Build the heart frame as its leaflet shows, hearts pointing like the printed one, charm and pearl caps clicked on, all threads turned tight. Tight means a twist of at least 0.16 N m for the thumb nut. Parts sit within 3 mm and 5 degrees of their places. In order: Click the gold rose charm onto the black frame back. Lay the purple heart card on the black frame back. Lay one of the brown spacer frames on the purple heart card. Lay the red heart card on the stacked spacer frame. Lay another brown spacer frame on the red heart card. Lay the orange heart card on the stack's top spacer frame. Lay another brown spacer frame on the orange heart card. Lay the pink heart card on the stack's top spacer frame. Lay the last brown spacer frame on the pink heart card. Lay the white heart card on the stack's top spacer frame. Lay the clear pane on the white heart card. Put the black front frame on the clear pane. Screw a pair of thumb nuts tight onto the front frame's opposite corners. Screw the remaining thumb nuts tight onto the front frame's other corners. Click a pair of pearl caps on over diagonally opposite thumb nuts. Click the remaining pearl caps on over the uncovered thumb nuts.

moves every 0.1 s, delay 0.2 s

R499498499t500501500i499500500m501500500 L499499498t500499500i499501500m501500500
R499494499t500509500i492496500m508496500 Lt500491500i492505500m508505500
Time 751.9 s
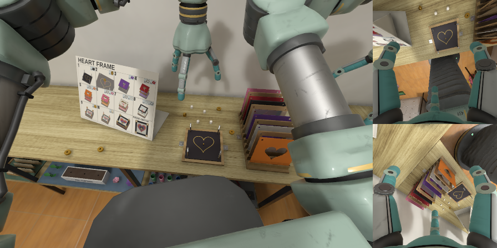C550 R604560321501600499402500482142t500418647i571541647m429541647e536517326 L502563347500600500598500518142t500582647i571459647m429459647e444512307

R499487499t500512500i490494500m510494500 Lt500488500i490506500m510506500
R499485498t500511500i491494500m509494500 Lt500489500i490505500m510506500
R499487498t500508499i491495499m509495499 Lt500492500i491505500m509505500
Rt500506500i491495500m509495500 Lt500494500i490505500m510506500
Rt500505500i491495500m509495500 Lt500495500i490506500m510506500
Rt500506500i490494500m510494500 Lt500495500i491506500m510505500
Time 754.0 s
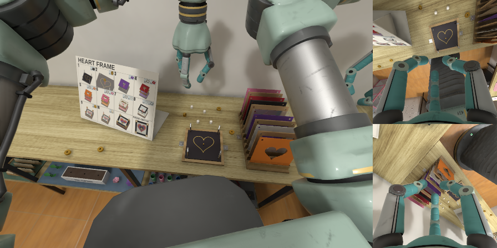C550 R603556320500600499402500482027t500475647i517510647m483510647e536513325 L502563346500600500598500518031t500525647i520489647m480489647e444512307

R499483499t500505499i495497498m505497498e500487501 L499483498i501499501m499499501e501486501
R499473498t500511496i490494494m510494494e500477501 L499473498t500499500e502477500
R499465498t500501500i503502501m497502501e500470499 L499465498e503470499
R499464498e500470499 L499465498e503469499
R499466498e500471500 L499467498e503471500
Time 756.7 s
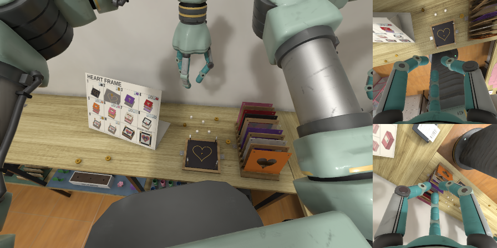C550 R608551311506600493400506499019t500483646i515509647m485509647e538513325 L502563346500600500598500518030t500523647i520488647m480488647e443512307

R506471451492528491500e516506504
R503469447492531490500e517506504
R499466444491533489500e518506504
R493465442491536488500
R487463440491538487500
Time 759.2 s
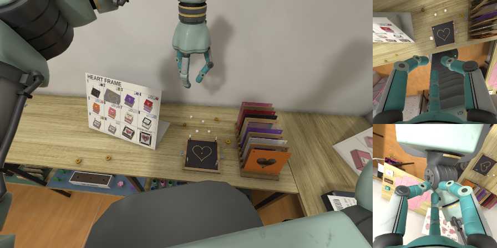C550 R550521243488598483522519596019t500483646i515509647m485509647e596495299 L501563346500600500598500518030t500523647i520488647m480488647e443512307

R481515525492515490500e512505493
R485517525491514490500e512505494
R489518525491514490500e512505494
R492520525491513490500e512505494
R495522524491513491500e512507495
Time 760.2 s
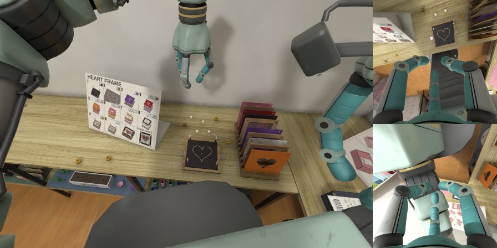C550 R542536262504592462559529575019t500483646i515509647m485509647e606498293 L502563346500600500598500517030t500523647i520488647m480488647e443512307

R509523513491509493500e511508495
R510522511491509494500e510508496
R510522509491508494500e510508496
R511520507491507495500e509507496
R512519505492506495500e508506496
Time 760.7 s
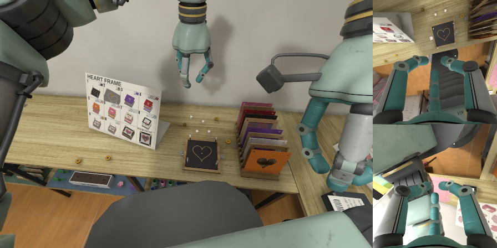C550 R545545268507586449571532563019t500483646i515509647m485509647e610500291 L502563346500600500598500518030t500523647i520488647m480488647e443512307

R514517503493505494500e507504495
R516514502495504493500e506503495
R517511501496502492500e504500494
R518508500497501492500e503498493
R519506499498500492500e502497493
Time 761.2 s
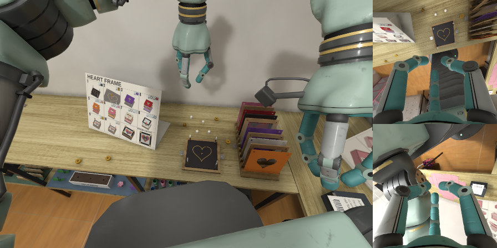C550 R551552270509580440578532554019t500483646i515509647m485509647e613502289 L501563346500600500598500518030t500523647i520488647m480488647e443512307

R519503499499499491500e502496493
R518501499499499492500e501495493
R515500498499499492500e500495495
R513499498499499493500e500496496
R510499498e499496497
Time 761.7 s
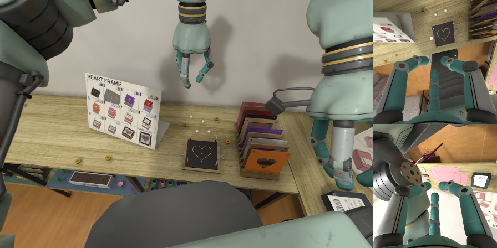C550 R559554271517577438581525553019t500483646i515509647m485509647e615501285 L501563346500600500598500518030t500523647i520488647m480488647e443512307

R507499498500499496500e499498498
hold
hold
hold
hold
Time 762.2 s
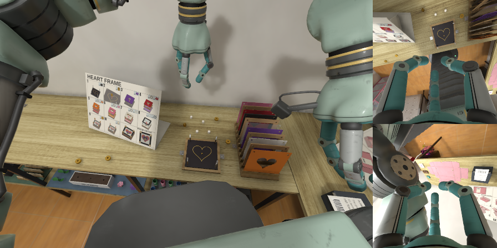C550 R563554270522575438582521554019t500483646i515509647m485509647e615500284 L501563346500600500598500518030t500523647i520488647m480488647e443512307

hold
R499499499501501499500
R498500501502502498500
R498502505504504496500e498503507
R497504509506506494500e498506511
R497506514508509491500e497509515
R496508519511512489500e496511518
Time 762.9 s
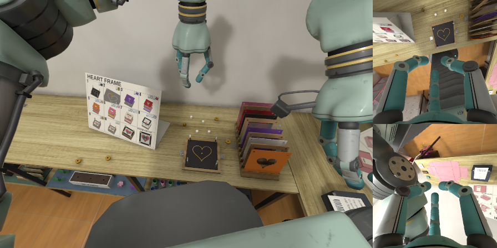C550 R562554272523576439583517553019t500483646i515509647m485509647e614500284 L501562346500600500598500518030t500523647i520488647m480488647e443512307

R495510523514515487500e495513520
R493512527516519485500e494516523
R491514531518522485500e494519525
R489516534520526484500e494522527
R487517537522529485500e494525527
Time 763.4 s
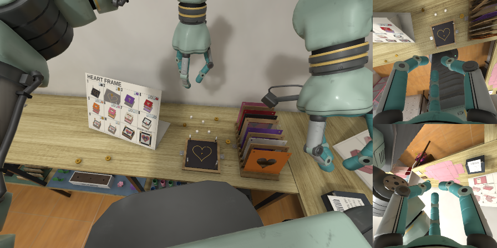C550 R561559280525581447593496538019t500483646i515509647m485509647e613504290 L501563346500600500598500517030t500523647i520488647m480488647e443512307

R486519539523533486500e494527527
R485519540523536487500e495530526
R484519540523540489500e495533525
R483519541523542490500e495535524
R483519540522544492500e496536522
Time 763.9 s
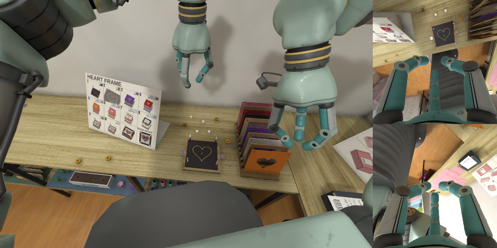C550 R557566295523589461596473494019t500483646i515509647m485509647e611513300 L501563346500600500598500518030t500523647i520488647m480488647e443512307

R484519540520546494500e497537519
R485518538518547496500e496537517
R486517536516547497500e499537514
R488516534515546498500e498535512
R490515531513544499500e498534510
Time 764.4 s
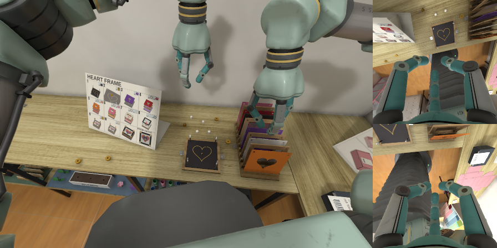C550 R551574312513596475571473435019t500483646i515509647m485509647e610526308 L502563346500600500598500517030t500523647i520488647m480488647e443512307

R492514528511542499500e499532508
R494513525509538500500e498527506
R495511521507534501500e499525504
R496509517506529501500e499521503
R497507513504523501500e500518502
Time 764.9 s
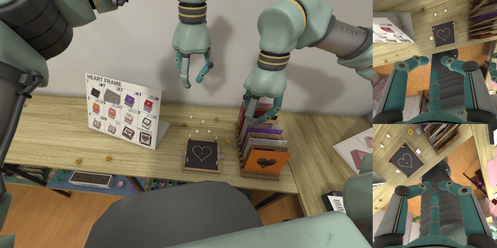C550 R547580324504599486524485404019t500482646i515509647m485509647e609539312 L501563346500600500598500517030t500523647i520488647m480488647e443512307

R498504509503517500500
R499502506502511500500
hold
hold
R499499499
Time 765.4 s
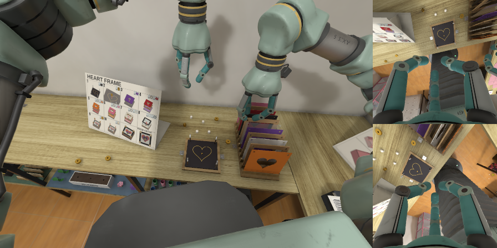C550 R546583329500599490498490401019t500483646i515509647m485509647e609545312 L501562346500600500598500518030t500523647i520488647m480488647e443512307

hold
hold
B500499500
B501492499
B502481496
B503469494
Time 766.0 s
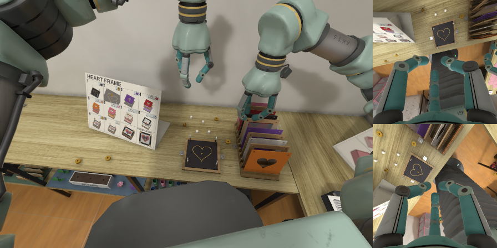C550 R546583329500600490497490401019t500483646i515509647m485509647e609545312 L502563346500600500598500518030t500523647i520488647m480488647e443512307

B503459492
B504451491
B505445490
B505443490
B505444490
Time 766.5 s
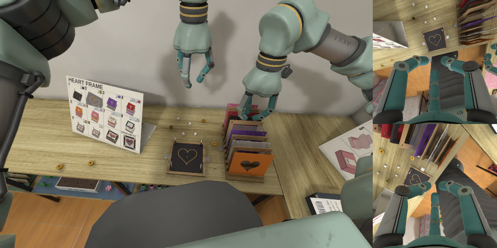C550 R547583329500600490497490401019t500483646i515509647m485509647e607545312 L502563346500600500598500517030t500523647i520488647m480488647e441512306

B504448490
B504453491
B503462493
B502473495
B501485497
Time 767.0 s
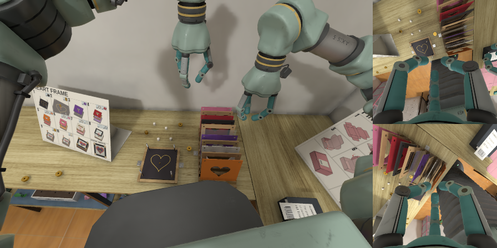C550 R546583329500600490497490401019t500483646i515509647m485509647e606545312 L501563346500600500598500518030t500523647i520488647m480488647e440512306

hold
hold
hold
hold
hold
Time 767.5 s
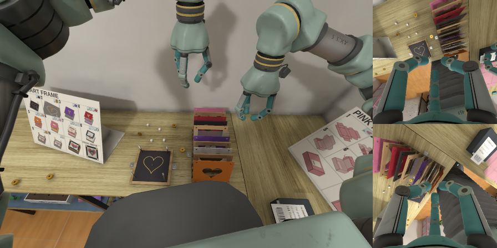C550 R546583329500600490497490401019t500483646i515509647m485509647e609545313 L501562346500600500598500518030t500523647i520488647m480488647e442512307

hold
hold
hold
hold
L482512503
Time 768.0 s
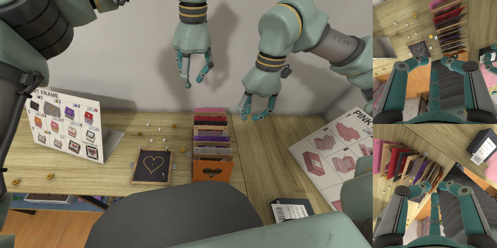C550 R546583329500600490497490401019t500483646i515509647m485509647e609545312 L501563346500600500598500517030t500523647i520488647m480488647e443512307

L468525509
R501499499 L454537515500499500500
L447541517
R499499499 L444542518
L444542517500499500500
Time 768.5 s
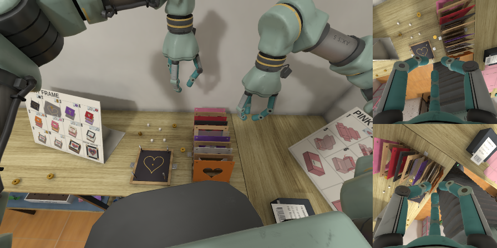C550 R546583329500600490497490401019t500483646i515509647m485509647e609545312 L493570349500600500598500518030t500523647i520488647m480488647e437516308

L445542517
L445542516
L446543516500499500500
L447545516
L449548516
